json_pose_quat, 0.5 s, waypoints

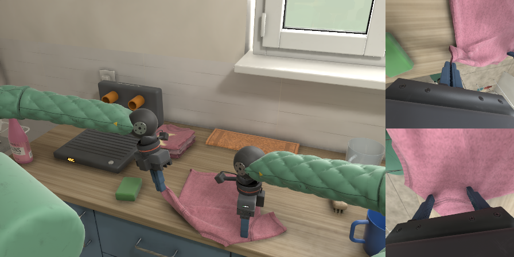R 657 -178 14, 0 0 -100, 98 18 0, 79. L 639 91 76, -6 -25 -97, -25 -93 26, 3. Camera -114 -372 744, 80 37 -47, 41 -91 -2
{"right": {"position": [0.657, -0.178, 0.014], "rotation": [0.000, 0.642, 0.767, 0.000], "gripper": 0.079}, "left": {"position": [0.639, 0.091, 0.076], "rotation": [0.129, 0.983, -0.130, -0.016], "gripper": 0.003}}

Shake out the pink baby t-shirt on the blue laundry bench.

{"right": {"position": [0.655, -0.179, 0.012], "rotation": [0.000, 0.642, 0.766, 0.001]}, "left": {"position": [0.637, 0.065, 0.125], "rotation": [0.130, 0.983, -0.130, -0.016], "gripper": 0.005}}
